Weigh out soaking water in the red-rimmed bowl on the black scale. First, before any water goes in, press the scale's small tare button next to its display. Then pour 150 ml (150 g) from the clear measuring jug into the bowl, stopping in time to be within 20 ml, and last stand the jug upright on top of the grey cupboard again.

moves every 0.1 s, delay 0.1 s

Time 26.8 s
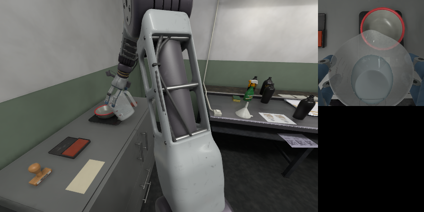C528 R444572409462592508521500598111t518436647i518563646m482560647r482441647e505484320

R501503522498500488500
R501502516498500491500
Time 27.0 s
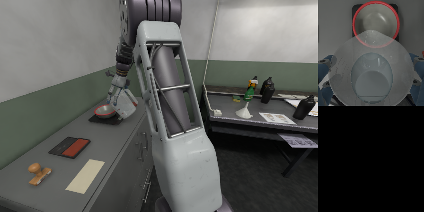C528 R444573414471595506521500598111t518436647i518563646m482560647r482441647e501488325

R500500509499500494500
R500499504
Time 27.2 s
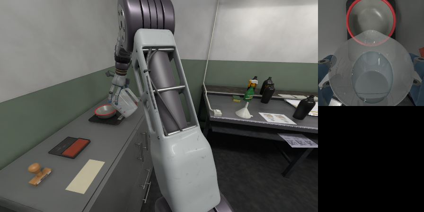C528 R444574417476597505521500598111t518436647i518563646m482560647r482441647e499491330

R500499501
hold
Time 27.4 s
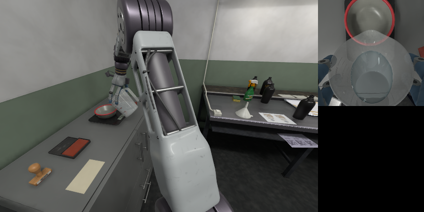C528 R444574418477597505521500598111t518436647i518563646m482560647r482441647e498492331

R500498499500500499500
hold
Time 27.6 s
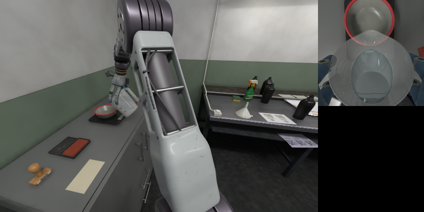C528 R444574418477597505521500598111t518436647i518563646m482560647r482441647e498492331

R500498500
hold
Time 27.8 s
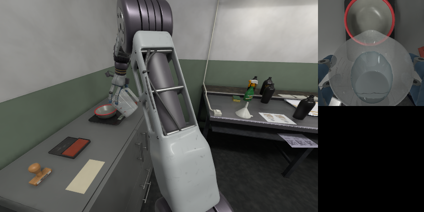C528 R444574418478597505521500598111t518436647i518563646m482560647r482441647e498492331

hold
hold
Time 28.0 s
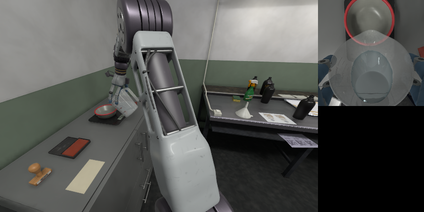C528 R444574418478597505521500598111t518436647i518563646m482560647r482441647e498492331

hold
hold
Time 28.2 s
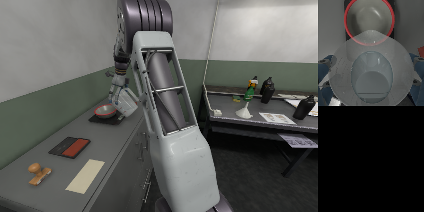C528 R444574418478597505521500598111t518436647i518563646m482560647r482441647e498492331

R499500500499500497500
R496503500499500495500
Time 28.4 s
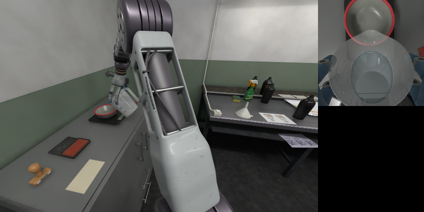C528 R444574418478597505521500598111t518436647i518563646m482560647r482441647e498492331

R494507501498500493500
R493508501498500491500
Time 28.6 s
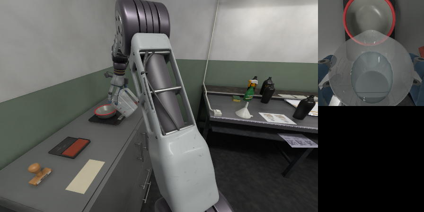C528 R443575418482598504521500598111t518436647i518563646m482560647r482441647e496493332

R493506502498500491500
R493502501499500492500
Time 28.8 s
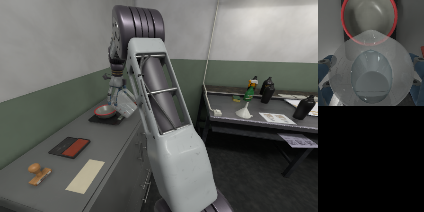C528 R442577418488599502521500598111t518436647i518563646m482560647r482441647e493495334

R495500501499500492500
R495500500498500493500
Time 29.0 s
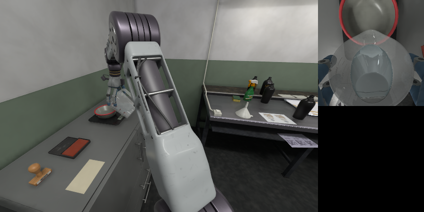C528 R441578418493600502521500598111t518436647i518563646m482560647r482441647e491498335

R496500501498500494500
R496499501499500495500
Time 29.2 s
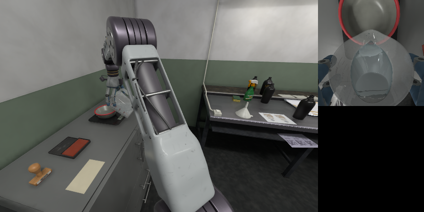C528 R440578419498600500521500598111t518436647i518563646m482560647r482441647e488500337

R496498501499499495500
R497498500499500496500
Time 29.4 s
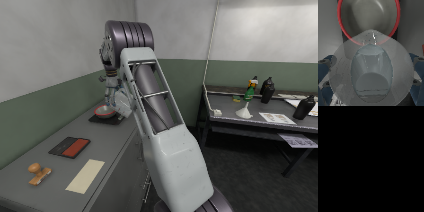C528 R439578419501600500521500598111t518436647i518563646m482560647r482441647e487501338

R498500500499500496500
R500498500
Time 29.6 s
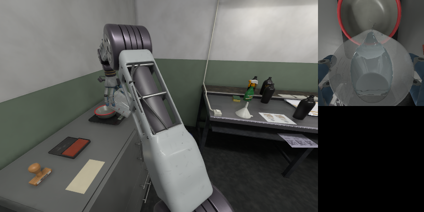C528 R438579419503600499521500598111t518436647i518563646m482560647r482441647e485503339

R499498501500500497500
hold
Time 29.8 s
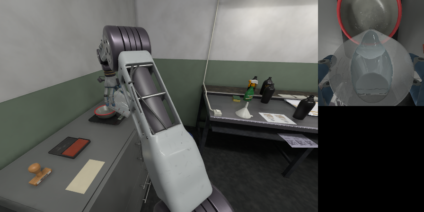C528 R438579419505600499520500598111t518436647i518563646m482560647r482441647e485504339

hold
hold
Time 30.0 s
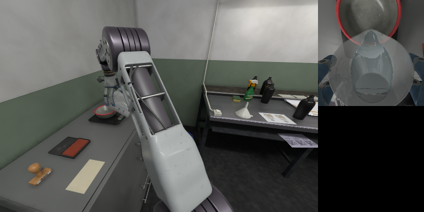C528 R438579419506600499520500598111t518436647i518563646m482560647r482441647e484504339

R500499500499500498500
hold
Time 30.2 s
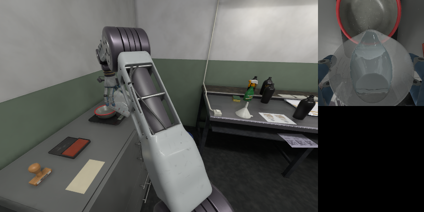C528 R438579419506600499520500598111t518436647i518563646m482560647r482441647e484504339

R499499500
hold
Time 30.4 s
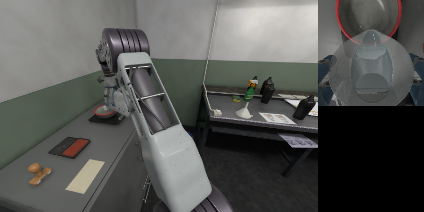C528 R438579419507600498520500598111t518436647i518563646m482560647r482441647e484505340

R499498500500500498500
hold
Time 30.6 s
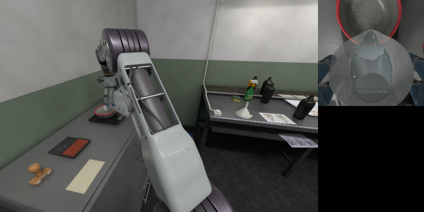C528 R438579419507600498520500598111t518436647i518563646m482560647r482441647e483505340

hold
hold
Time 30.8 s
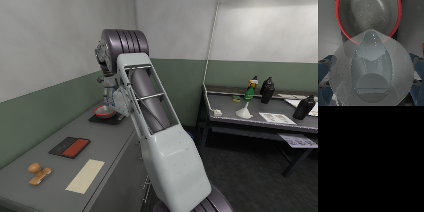C528 R438579419508600498520500598111t518436647i518563646m482560647r482441647e483505340

R500498499499500498500
hold
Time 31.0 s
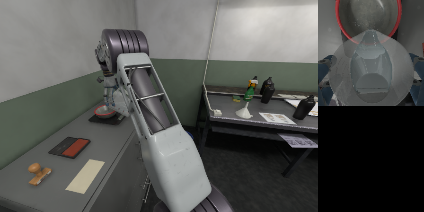C528 R438579419508600498521500598111t518436647i518563646m482560647r482441647e483505340

R499499500500500498500
hold
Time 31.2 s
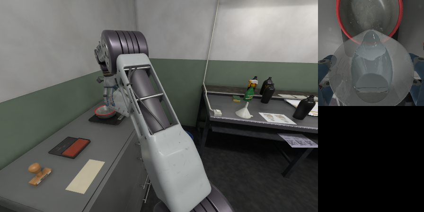C528 R438579419509600498521500598111t518436647i518563646m482560647r482441647e483506340

R499498500500500498500
hold
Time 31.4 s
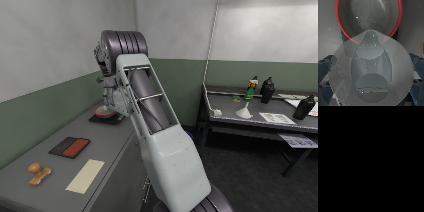C528 R438579419510600498521500598111t518436647i518563646m482560647r482441647e482506340

R499498500499500498500
hold
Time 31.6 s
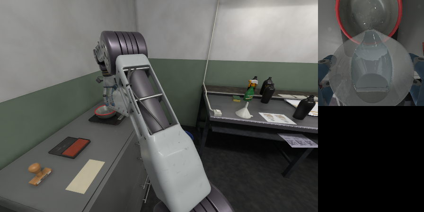C528 R438578419510599498521500598111t518436647i518563646m482560647r482441647e482506341

hold
R500498500500500498500
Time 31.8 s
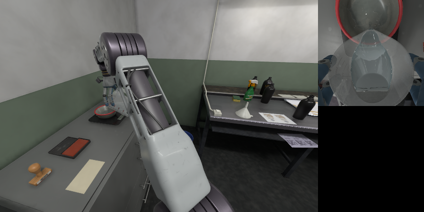C528 R438578419511599497521500598111t518436647i518563646m482560647r482441647e481507341

hold
hold
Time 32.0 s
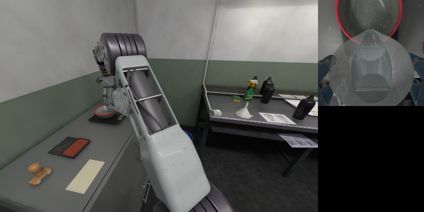C528 R437578419512599497521500598111t518436647i518563646m482560647r482441647e481507341

hold
hold
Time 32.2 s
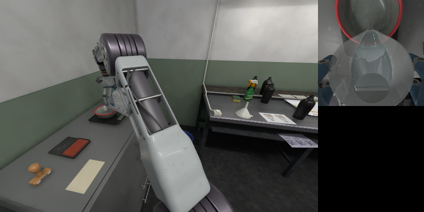C528 R437578419512599497521500598111t518436647i518563646m482560647r482441647e481507341

hold
hold
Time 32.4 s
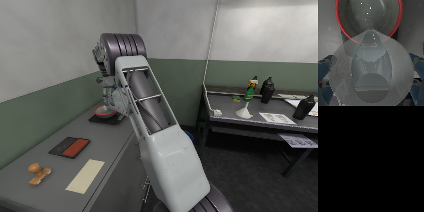C528 R437578419512599497521500598111t518436647i518563646m482560647r482441647e481507341

R500499500
Rt500526502m500457498r500542498
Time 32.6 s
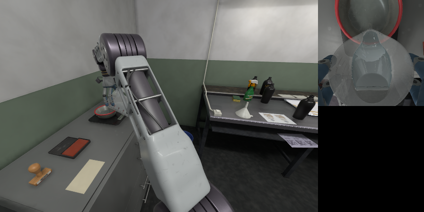C528 R437578419512599497521500598111t518436647i518563646m482560647r482441647e481507341

hold
hold
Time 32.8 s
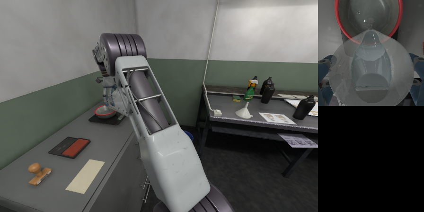C528 R437579419512599497521500598111t518436647i518563646m482560647r482441647e481507341

hold
R499498500500500498500
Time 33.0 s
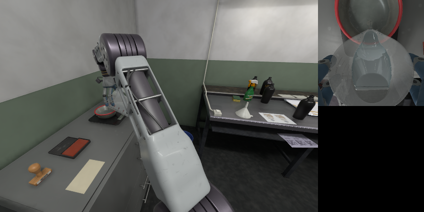C528 R437579419512599497521500598111t518436647i518563646m482560647r482440647e481507341

R499498500499500497500
hold
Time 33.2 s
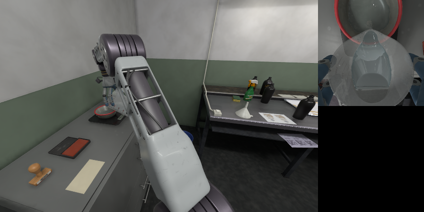C528 R437578419513599498521500598111t518436647i518563646m482560647r482440647e481508341

R499499500500500498500
R499498500500500498500
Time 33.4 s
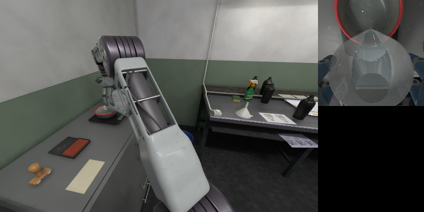C528 R437578419514599497521500598111t518436647i518563646m482560647r482440647e480509342

hold
R500499500
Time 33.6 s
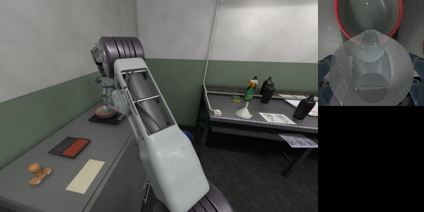C528 R437578419515599497521500598111t518436647i518563646m482560647r482440647e480509342

R500499500500500498500
hold
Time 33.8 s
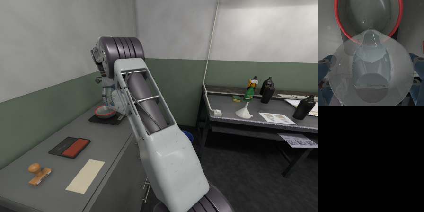C528 R437578419515599497521500598111t518436647i518563646m482560647r482440647e480509342

hold
R499499499499500499500
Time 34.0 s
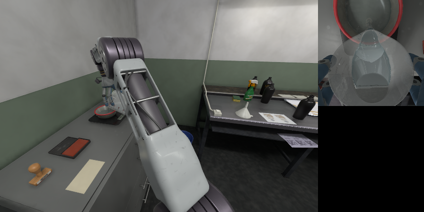C528 R437578419516599497521500598111t518436647i518563646m482560647r482440647e479510342

hold
hold
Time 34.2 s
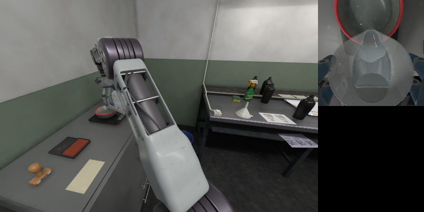C528 R437579419516599496521500598111t518436647i518563646m482560647r482440647e479510343

hold
hold
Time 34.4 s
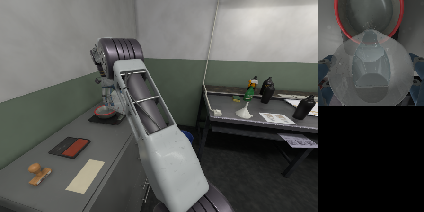C528 R437579419516599496521500598111t518436647i518563646m482560647r482440647e479510343

hold
R500498500
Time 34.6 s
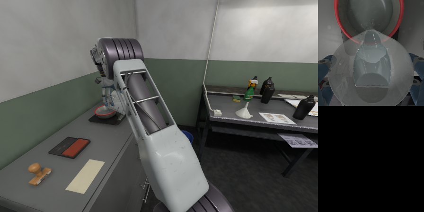C528 R437579419516599496521500598111t518436647i518563646m482560647r482440647e479510343

hold
hold
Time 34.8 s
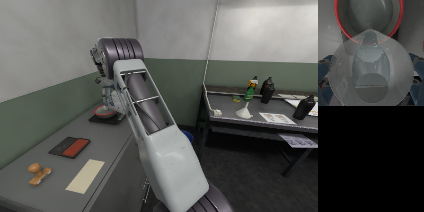C528 R437578419516599496521500598111t518436647i518563646m482560647r482440647e479510343

hold
hold
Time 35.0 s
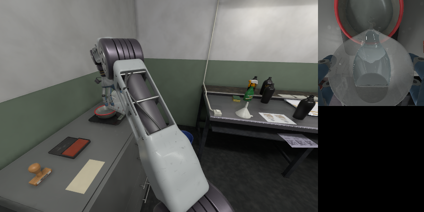C528 R437578419516599496521500598111t518436647i518563646m482560647r482440647e479510343

hold
R500499500500500498500
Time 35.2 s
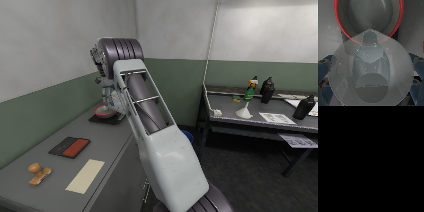C528 R437578419516599496521500598111t518436647i518563646m482560647r482440647e479510343

hold
R499498500500500498500
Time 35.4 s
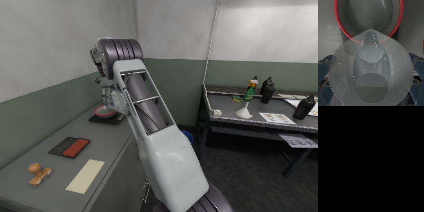C528 R437578419517598496521500598111t518436647i518563646m482560647r482440647e479510343

hold
R499499500
